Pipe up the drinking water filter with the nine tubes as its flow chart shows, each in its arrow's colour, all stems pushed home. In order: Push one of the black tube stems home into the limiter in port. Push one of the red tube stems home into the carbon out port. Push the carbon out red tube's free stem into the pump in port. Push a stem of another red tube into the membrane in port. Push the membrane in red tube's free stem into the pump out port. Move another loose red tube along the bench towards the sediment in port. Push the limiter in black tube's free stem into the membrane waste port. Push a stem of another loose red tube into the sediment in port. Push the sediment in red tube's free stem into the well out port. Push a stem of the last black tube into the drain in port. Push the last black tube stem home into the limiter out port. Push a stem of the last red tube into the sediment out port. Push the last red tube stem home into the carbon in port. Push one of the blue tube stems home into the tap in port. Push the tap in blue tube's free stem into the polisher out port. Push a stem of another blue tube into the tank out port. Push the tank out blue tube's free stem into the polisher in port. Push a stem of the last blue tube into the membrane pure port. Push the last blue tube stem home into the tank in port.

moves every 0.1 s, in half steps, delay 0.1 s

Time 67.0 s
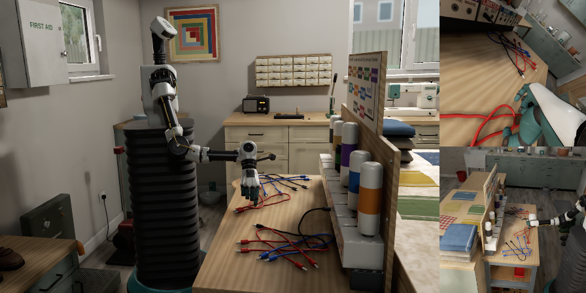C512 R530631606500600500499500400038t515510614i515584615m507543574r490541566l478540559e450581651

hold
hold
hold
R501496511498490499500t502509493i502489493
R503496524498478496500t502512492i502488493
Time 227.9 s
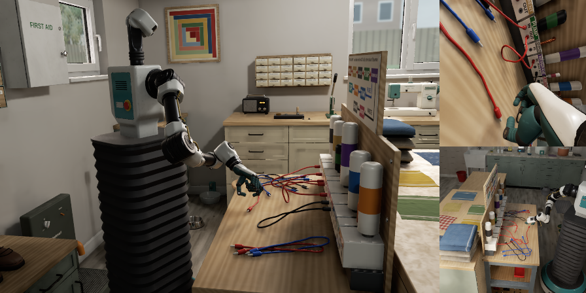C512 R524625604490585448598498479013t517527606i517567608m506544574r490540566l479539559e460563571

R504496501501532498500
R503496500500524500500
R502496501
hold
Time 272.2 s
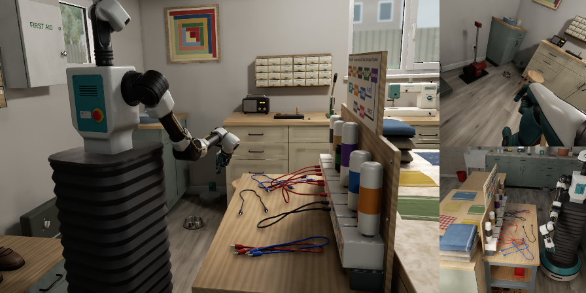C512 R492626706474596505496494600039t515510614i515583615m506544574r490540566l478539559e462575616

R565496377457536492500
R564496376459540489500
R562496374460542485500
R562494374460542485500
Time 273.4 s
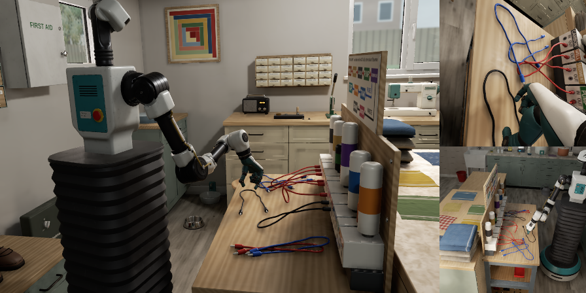C512 R528626633487590457579535550039t515510614i515583615m506544574r490540566l478539559e469586579

R538496393481546458500
R532496404484542457500
R525496421488536461500
R519496437493530465500
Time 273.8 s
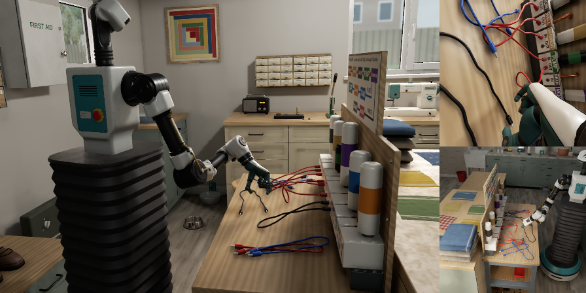C512 R536625613497587450597515520039t515510614i515583615m506544574r490540566l478539559e468587567

R515498452495524472500
R509498465496516480500
R506498481496508489500
hold
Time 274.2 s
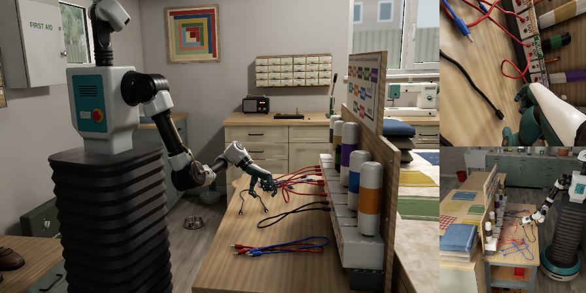C512 R539625604504585448600499506039t515510614i515583615m506544574r490540566l478539559e467587562

hold
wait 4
R497496503
hold
hold
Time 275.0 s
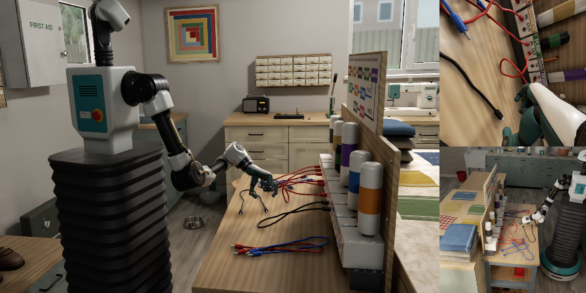C512 R540625603504585447600498505039t515510614i515583615m506544574r490540566l478539559e467587562

R500498500
hold
R500500500t500504496i501494492
R498518499497502500500t501512492i502488492
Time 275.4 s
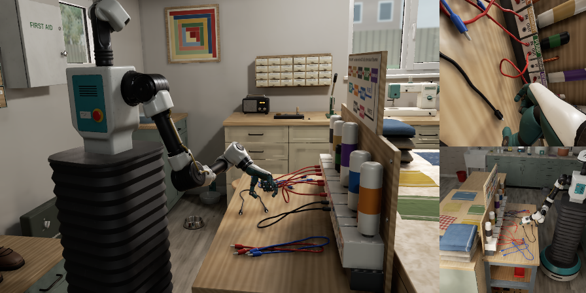C512 R540625603504585447600498505038t515510614i515583615m506544574r490540566l478539559e467587562

R501538496493502499500t502512494i502489495
R500554494493502499500t501509497i501491499
R501554496493500499500t501508499
R500548497496500499500t500504500i500499500
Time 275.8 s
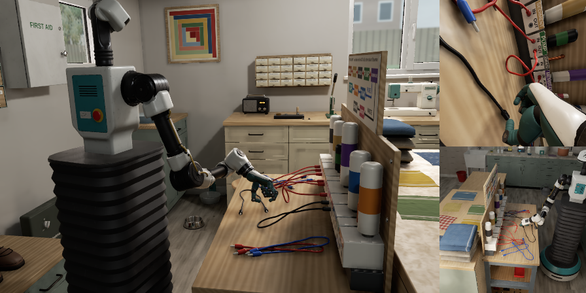C512 R540633602504583444600498504018t517523607i517569608m506544574r490540566l478539559e465588564

R501536498t500502498i501494497m500500499r500500498l501500499
R498520499t500499500i500497500m499500500r500500499l501500500
Rt500502500
Rt501508498i501493498m500500499r500500499l500500499
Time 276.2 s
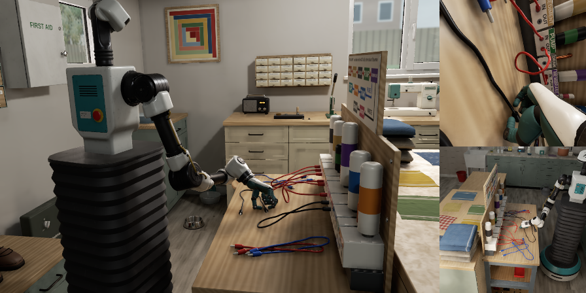C512 R540639602504582443600498504013t517527606i518565607m506544574r490540565l479539559e464588566

R497500500t502512496i502489495m501500497r500500497l500500497
Rt501508497i501492497
Rt502510497i502491497m500500497r500500497l501501497
Rt502512495i502489495m500500497r500500497
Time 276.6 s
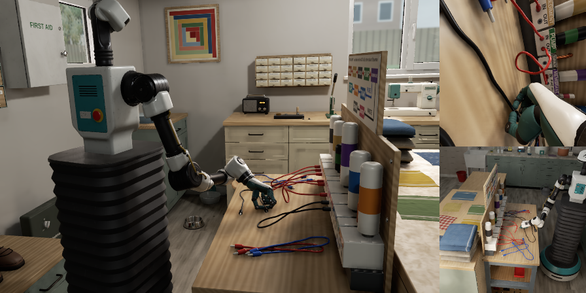C512 R540640602504582443600498504000t518537603i519556604m507544571r490540563l479539556e464588566

Rt501508497i501492497m500500497l501501498
Rt501509496i501490496m500500497r500501497l500500498
Rm500500497l500500498
Rt501510495i502489495m500500497r500501497l500500498
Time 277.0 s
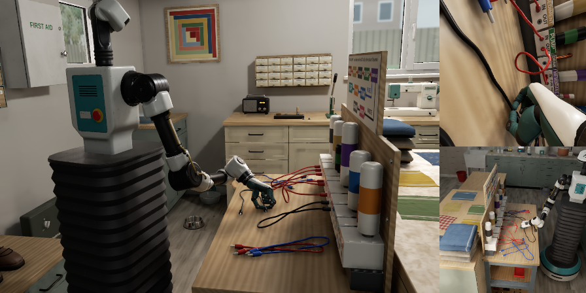C512 R540639602504582443600498504000t518539604i520555605m507544567r490540559l479540553e464588566

Rt502514492i502486492m500500497l500501498
Rt502517490i503483490m500501498r500501498
Rt503519488i504481488m500501498l500501499
Rt504522485i505479485r500501499
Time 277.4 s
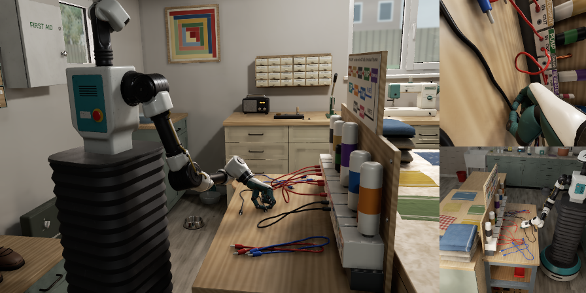C512 R540639602504582443600498504000t518539604i519554606m507544564r490541557l478541551e464588566

R497488500t504524483i505477483r499502499
R497466500
R505432504t504523484i505478484
R515402507t503521487i504481487m500501499r500501499l500501499
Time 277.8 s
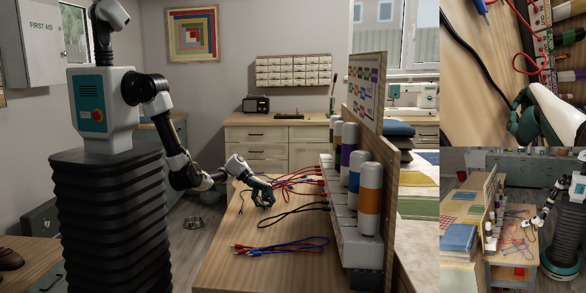C512 R540636602504582443600498504000t518539605i519554607m507545563r490543556l478542551e464588566

R535392511500492500500t502517490i503484490m500501498r500501498
R558402512500476500500t502513493i503487493
R575426511499458502500
R580456508500444503500m500500501r500500501
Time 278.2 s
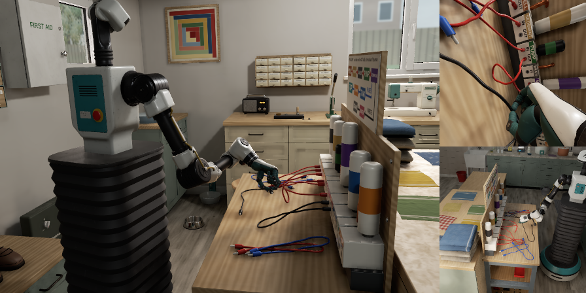C512 R548618604509582444599498514000t517538606i519554608m507546561r490544554l478543550e472585563

R577482502502436501500t502517490i503485490
R572494501502432501500t503519487i504483487l501499501
R571500500502430501500t504522485i505480485
R570502502503430503500t504524483i505478483
